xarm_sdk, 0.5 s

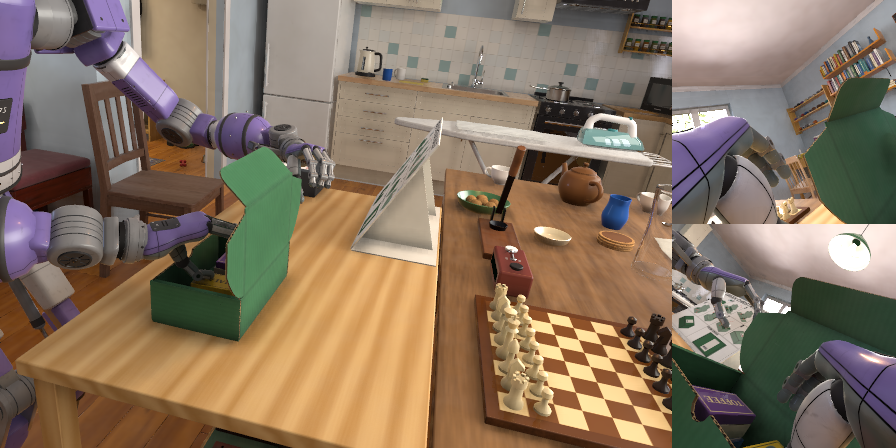R 537 -54 861, 49 48 -73, 53 51 68, 46, tips 15 17 122, 21 77 125, 4 78 125, -12 78 122. L 598 181 934, 39 -66 -64, -57 38 -73, 47, tips 15 -16 124, 21 -77 126, 4 -78 125, -13 -78 122. Base. Camera 879 -705 1230, -22 91 -36, 96 27 11
right.set_servo_cartesian([536.8, -53.6, 861.2, 137.2, -0.2, 134.2])
right.set_gripper_position(403)
right.move_thumb(15.3, 17.0, 121.5)
right.move_index(21.1, 77.4, 125.3)
right.move_middle(4.2, 77.7, 125.3)
right.move_ring(-12.5, 78.2, 121.9)
left.set_servo_cartesian([598.3, 181.1, 934.0, -131.3, -13.2, -138.1])
left.set_gripper_position(414)
left.move_thumb(14.8, -15.8, 124.5)
left.move_index(21.2, -77.3, 125.7)
left.move_middle(3.9, -77.8, 125.1)
left.move_ring(-12.9, -77.7, 121.9)
base.move(0.0, 0.0, 0.0)

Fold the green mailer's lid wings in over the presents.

right.set_servo_cartesian([534.7, -53.3, 856.1, 137.6, -0.2, 134.3])
right.set_gripper_position(511)
right.move_thumb(16.3, 4.5, 121.9)
right.move_index(21.1, 77.0, 125.2)
right.move_middle(4.2, 77.3, 125.3)
right.move_ring(-12.5, 77.8, 121.8)
left.set_servo_cartesian([592.7, 164.9, 902.6, -147.2, -18.5, -126.0])
left.set_gripper_position(417)
left.move_thumb(14.9, -15.4, 124.6)
left.move_index(21.2, -77.5, 125.7)
left.move_middle(3.9, -77.9, 125.1)
left.move_ring(-12.9, -77.8, 122.0)
base.move(0.0, -0.1, 0.0)
